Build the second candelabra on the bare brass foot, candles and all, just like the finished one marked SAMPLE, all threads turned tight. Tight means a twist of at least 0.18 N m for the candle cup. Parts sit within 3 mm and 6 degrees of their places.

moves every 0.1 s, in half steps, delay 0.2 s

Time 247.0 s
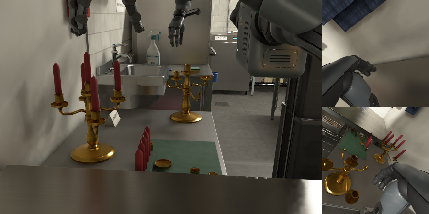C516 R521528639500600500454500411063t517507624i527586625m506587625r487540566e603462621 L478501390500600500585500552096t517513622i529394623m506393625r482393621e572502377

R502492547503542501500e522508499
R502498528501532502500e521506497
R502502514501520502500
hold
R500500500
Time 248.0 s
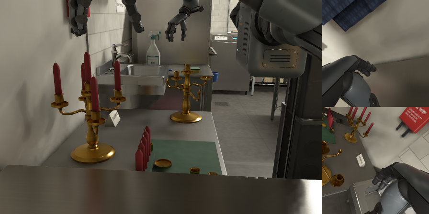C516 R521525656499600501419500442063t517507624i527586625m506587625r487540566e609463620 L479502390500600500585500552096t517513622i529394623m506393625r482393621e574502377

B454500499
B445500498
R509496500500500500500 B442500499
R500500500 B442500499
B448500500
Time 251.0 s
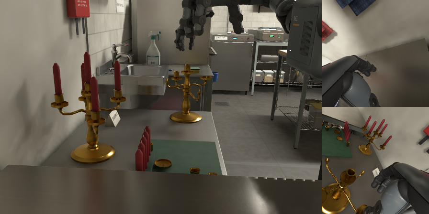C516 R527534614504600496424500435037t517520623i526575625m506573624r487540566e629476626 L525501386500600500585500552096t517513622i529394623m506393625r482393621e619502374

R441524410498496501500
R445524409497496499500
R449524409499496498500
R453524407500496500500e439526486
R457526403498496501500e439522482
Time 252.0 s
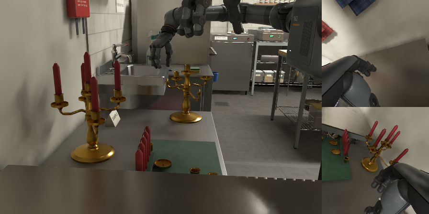C516 R501548562507599493430500429042t517518624i526576625m506576625r487540567e595495620 L525501386500600500585500552096t517513622i529394623m506393625r482393621e619502374

R485528397498496501500
R490528397498496501500
R496530396497496499500
R501530396497496499500
R505532396499496498500e459516453
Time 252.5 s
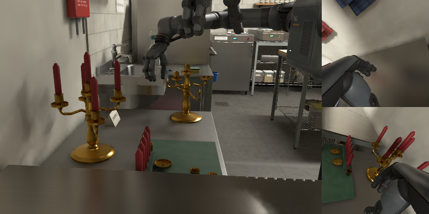C516 R497555537509599492432500427042t517518624i526576625m506576625r487540567e583499611 L525501386500600500585500552096t517513622i529394623m506393625r482393621e619502374

R510530396500496500500
R513530395498496501500
R517532398497496499500
R521532398497496499500
R525532401497496499500e475522446
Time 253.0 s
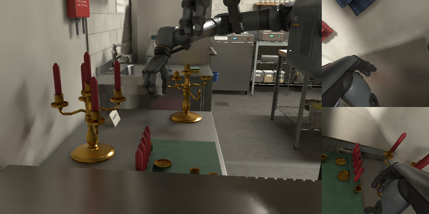C516 R500564505512599491435501424042t517518624i526576625m506576625r487540567e570507594 L525501386500600500585500552096t517513622i529394623m506393625r482393621e619502374

R529534401497496499500e475520441
R532534402497496499500
R533536404497496499500
R537536404497496499500
R541538406498496501500
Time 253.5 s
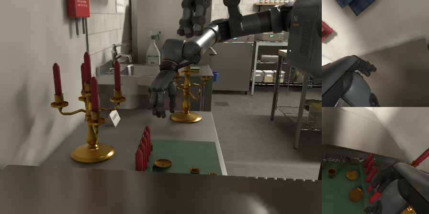C516 R508574478514598490438501421042t517518624i526576625m506576625r487540567e563513578 L525501386500600500585500552096t517513622i529394623m506393625r482393621e619502374

R541540408498496501500
R543544412499496498500e499526430
R543546416499496498500e503524430
R538546430497496499500e508526441
R532544446
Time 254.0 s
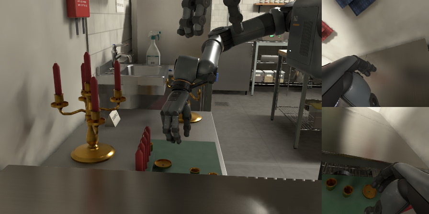C516 R519585453516598490442501419042t517518624i526576625m506576625r487540567e563521559 L525501386500600500585500552096t517513622i529394623m506393625r482393621e619502374

R523538468497498499500
R514528483
R506516495
R502506499
hold
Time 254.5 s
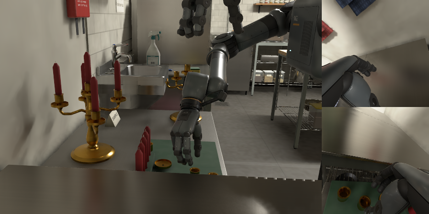C516 R525594445517598489443501418042t517518624i526576625m506576625r487540567e565526551 L525501386500600500585500552096t517513622i529394623m506393625r482393621e619502374

hold
R503506501
R504514500500498500500
R507526497
R507534497
R507534497
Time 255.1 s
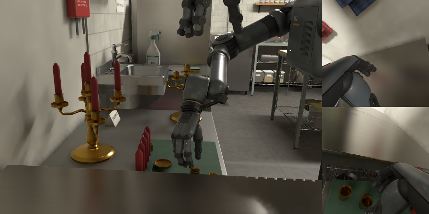C516 R525596445517598489443500418042t517518624i526576625m506576625r487540567e565527551 L525501386500600500585500552096t517513622i529394623m506393625r482393621e619502374

R505530497t500501500
R504522498t500505500i500498500m500498500r500500499
R504516498t500502500r500500499
Rt500505499i500497499m500497499
Rt500499500i500499500m500499500r500500501
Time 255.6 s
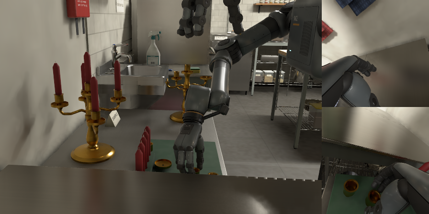C516 R527604444517598489444501417038t517520624i526575625m506575625r487540566e568531548 L525501386500600500585500552096t517513622i529394623m506393625r482393621e619502374

Rt500498500i500501500m500501500r500500501
Rt500504500i500496500m500495500
Rt500511500i499490500m500489500
Rt500511500i499489500m500489500
Rt500501500i500501500m500499500
Rt501505498i500501499m500499498r500500498
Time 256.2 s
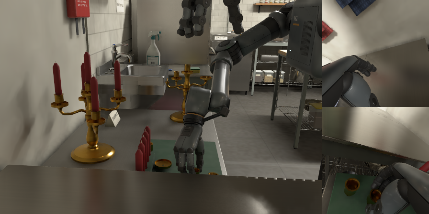C516 R527605444517598489444501417027t517525623i526569624m506568624r487540567e568532548 L525501386500600500585500552096t517513622i529394623m506393625r482393621e619502374

Rt501511497i500498499m500497498r500500497
R500500500t501512497i500495499m500495498r500500497
Rt501512497i499494499m500492498r500500497
Ri499494499r500500497
Rt500507498i500496499m500494498r500500497
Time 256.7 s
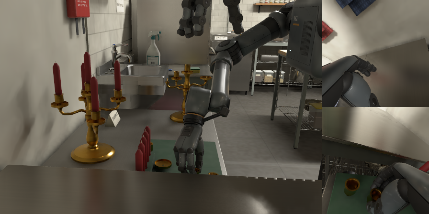C516 R527605444517598489444501417022t517529623i525567624m506568624r487540564e568532547 L525501386500600500585500552096t517513622i529394623m506393625r482393621e619502374

Rr500500497
Rr500500497
hold
R500494500m500495499r500501498
R500484500
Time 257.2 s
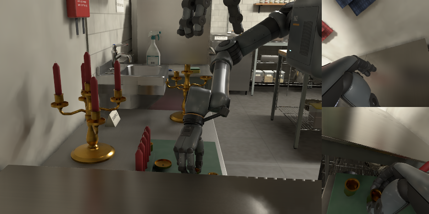C516 R527605443517598489444501417022t517528623i525566624m506567624r487540559e568532547 L525502386500600500585500552096t517513622i529394623m506393625r482393621e619502374

R499468503500498500500
R500452504500494500500m500495498r500501499
R499432512500486500500t501509498e476456524
R497418521500478500500t501511498m500494498r500501499e472444530
R495410537500472500500t501512497i500496499
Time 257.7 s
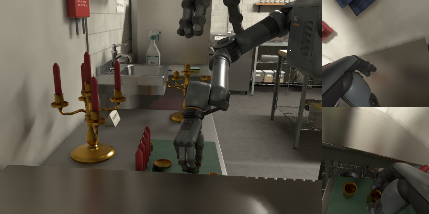C516 R527597444517598489447500415022t517528623i525566624m506567625r487542557e565526551 L525502386500600500585500552096t517513622i529394623m506393625r482393621e619502374

R496406553500466500500t501513497i500495499m500493497
R494412564502462499500i500494499m500492497
R494420573501462497500
R496428577501462497500
R496432581499460498500
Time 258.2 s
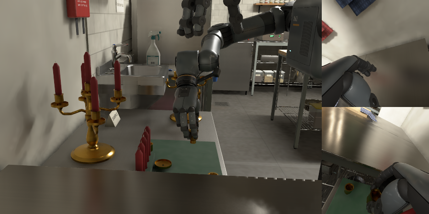C516 R525574457519598495473500404021t517529623i525566624m506567624r486543556e561513564 L525501386500600500585500552096t517513622i529394623m506393625r482393621e619502374

R497438585502460499500
R500446586502460499500
R502450590501460497500e506478537
R502454590501460497500e507478534
R504458591502462499500e505482531
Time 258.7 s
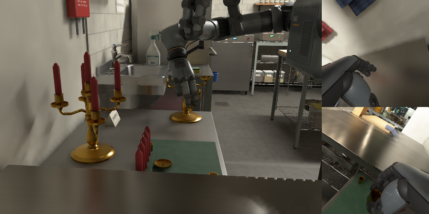C516 R525557479519598501509500400021t517529623i525566624m506567624r486543556e562508577 L525501386500600500585500552096t517513622i529394623m506393625r482393621e619502374

R507462591502462499500e509482533
R509464591501462497500
R509464591501460497500
R513470591501460497500
R515472590502462499500
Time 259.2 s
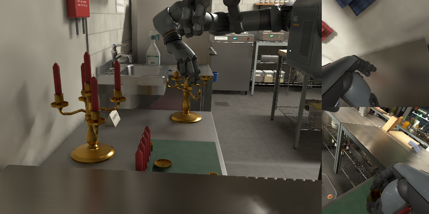C516 R526547501517598507540500408021t517529623i525566624m506567624r486543556e564504584 L525501386500600500585500552096t517513622i529394623m506393625r482393621e619502374

R516476592502462499500
R519478593501460497500e518484534
R520480592501460497500e518468534
R521482589502462499500e522460538
R524484590502462499500e524450537
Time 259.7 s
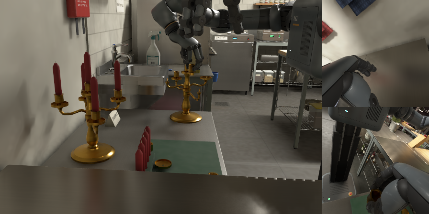C516 R531539529513598513573500431021t517529623i525566624m506567624r486543556e570499596 L525501386500600500585500552096t517513622i529394623m506393625r482393621e619502374

R528486589502462499500e530438537
R529490588502462499500e534442535
R529492588502462499500e537448533
R530494585501462497500e538450529
R532498584501462497500e540448525
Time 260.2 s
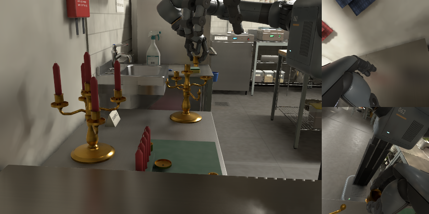C516 R537536550507598517591501458021t517529623i525566624m506567624r486543556e577488604 L525502386500600500585500552096t517513622i529394623m506393625r482393621e619502374

R533502582502462499500e545452526
R535504581502462499500e549458526
R536510578502462499500e551464525
R535514576502462499500e550484528
R535522572502460499500e552498531
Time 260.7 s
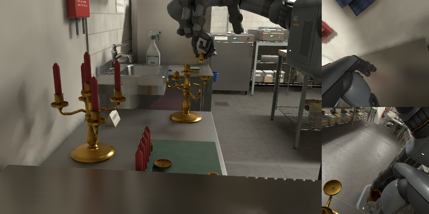C516 R546536574500598519600501496021t517529623i525566624m506567624r486543556e592473614 L525502386500600500585500552096t517513622i529394623m506393625r482393621e619502374

R535530566502462499500
R531538558500462500500
R526548547500464500500
R518548534502470499500
R510540517502480499500
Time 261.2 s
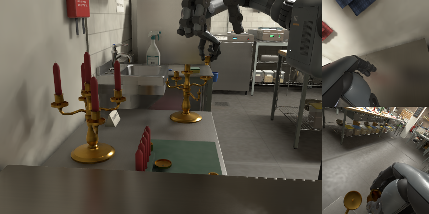C516 R555544592493598518595501531021t517529623i525566624m506567624r486543556e605475621 L525501386500600500585500552096t517513622i529394623m506393625r482393621e619502374

R503528505500490500500
R501514502500496500500
R500506500
hold
R502502499
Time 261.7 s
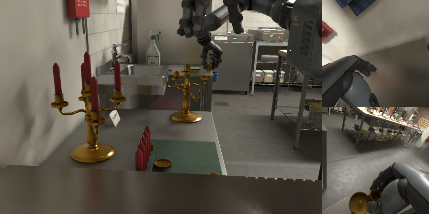C516 R556552596491598517590501544021t517529623i525566624m506567624r486543556e606477622 L525502386500600500585500552096t517513622i529394623m506393625r482393621e619502374

hold
R500502500
hold
hold
hold
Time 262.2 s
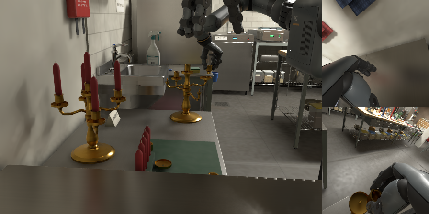C516 R556553595491598517590501543021t517529623i525566624m506567624r486543556e606477622 L525501386500600500585500552096t517513622i529394623m506393625r482393621e619502374

R496498506
R493500514501500497500
R490506520500500496500
R488512521500500496500
R491514513
R496514506
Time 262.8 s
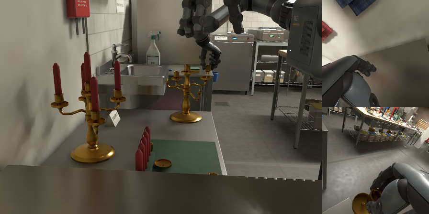C516 R555554599493598517590499543021t517529623i525566624m506567624r486543556e605478622 L525501386500600500585500552096t517513622i529394623m506393625r482393621e619502374

R500508500
hold
hold
hold
R500506500
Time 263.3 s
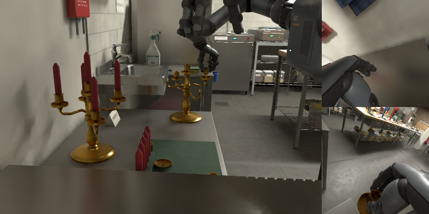C516 R554556600494598518590498543021t517529623i525566624m506567624r486543556e604479622 L525501386500600500585500552096t517513622i529394623m506393625r482393621e619502374

R500512500
R501514502
R501514502
R502508499
hold
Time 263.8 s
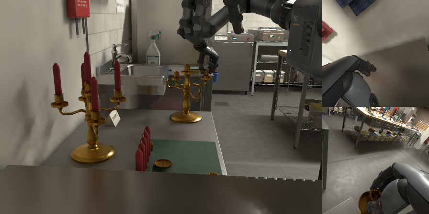C516 R554559600494598517590498543021t516529623i525566624m506567624r486543556e603480622 L525501386500600500585500552096t517513622i529394623m506393625r482393621e619502374

hold
R498502501498524501500t501513496
R499502503500550500500t501514496i500494498m500492497e489498494
R497502503500570500500
R497502503500584500500
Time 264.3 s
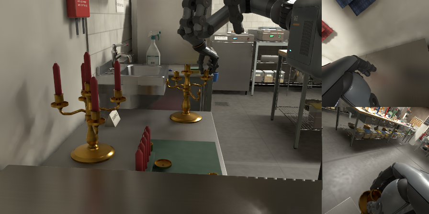C516 R554559600496598518596499526021t516529623i525565624m506566624r486543556e602480621 L525501386500600500585500552096t517513622i529394623m506393625r482393621e619502374

R498502505498594501500
R496502506498600501500e511498504
R496502506500600500500
R498502505500600500500
R499502507498602501500
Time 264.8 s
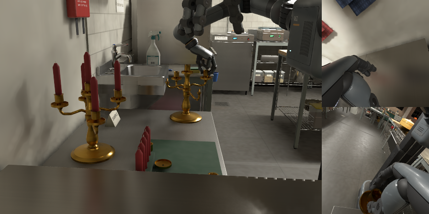C516 R554559600510598515588498452021t516529623i525566624m506567624r486543556e603480622 L525501386500600500585500552096t517513622i529394623m506393625r482393621e619502374

R499502507498602501500t503513497m500490497
R501502506500600500500
R501502506500600500500
R501502506500600500500
R503502505501602502500
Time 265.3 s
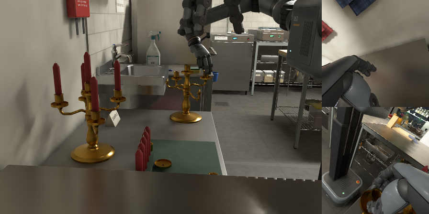C516 R554559600519598499504498400021t517530623i525566624m506567624r486543556e620478626 L525501386500600500585500552096t517513622i529394623m506393625r482393621e619502374

R502502504501602502500
R503502503499600503500
R503502503499594503500e593486481
R503504503500586500500
R501502502500572500500
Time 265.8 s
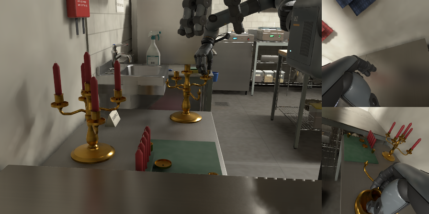C516 R555559600510598484423498437020t518529623i525566624m506567624r486543556e645473624 L525501386500600500585500552096t517513622i529394623m506393625r482393621e619502374

R501502502501552502500
R501502502501528502500
hold
hold
R501502502500500500500
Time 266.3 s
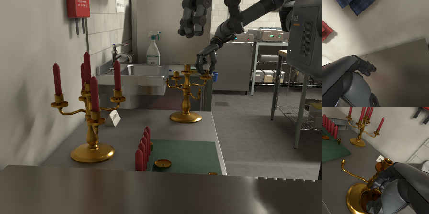C516 R555559600503598482404498472021t518529623i525566624m506566624r486543556e654469620 L525502386500600500585500552096t517513622i529394623m506393625r482393621e619502374

hold
Rt500510497i500495499m500494498
Rt500503499i500498499m500498499
R501502502500496500500t500499500i500501500m500501500
R499502503500474500500t500499500i500501500m500501500
R499502503500450500500t500498500i500502500m500501500
R496502502499426498500t500497500i500502500m500502500
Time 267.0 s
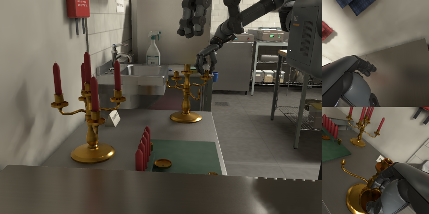C516 R555559601504598482406498465024t518528623i525568624m506568625r486543556e653471621 L525502386500600500585500552096t517513622i529394623m506393625r482393621e619502374

R496500500499410498500t500496500i500504500m500504500
R495498498500400500500m500504500
R497498497500396500500t500497500i500501500m500502500r500500501
R496498495500394500500r500499505
R497498497499394498500t499498500r500497506
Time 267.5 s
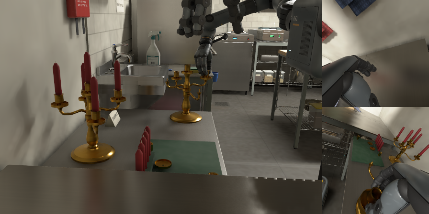C516 R555560601515598491463498407032t518523623i526572624m506573625r486543557e632476626 L525501386500600500585500552096t517513622i529394623m506393625r482393621e619502374

R497498497501394497500r500498507
R497500497502396499500r500499505e416508484
R497500497502396499500
R498498496502396499500r500500502
R500498496503394501500
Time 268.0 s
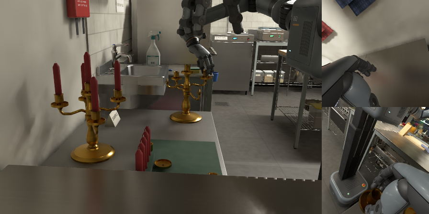C516 R554559601516599506548497412034t517522623i526572624m506573625r487540565e613479625 L525501386500600500585500552096t517513622i529394623m506393625r482393621e619502374

R500500496503394501500
R500500496503394501500e475498489
R501500497503396501500
R501498497503400501500
R503500497503408501500
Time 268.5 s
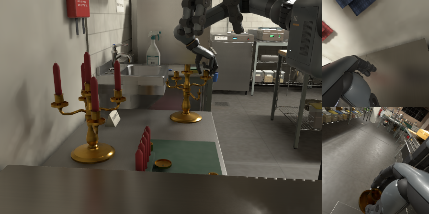C516 R553559600501598517600499501034t517522623i526572624m506573625r487540566e601480621 L525501386500600500585500552096t517513622i529394623m506393625r482393621e619502374

R502500499503424501500
R502500499500446500500e515492504
R500500500500470500500
hold
R499500498
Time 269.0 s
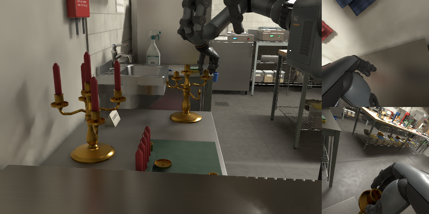C516 R554559600491598516581498558034t517522623i526572624m506573625r487540566e605479622 L525501386500600500585500552096t517513622i529394623m506393625r482393621e619502374

hold
Rt500502500i500499500m500497500
R505498502t500508500i499493500m500491500
Rt500501500i500500501m500499500
R505500502t500506499i500498500m500498499r500500499
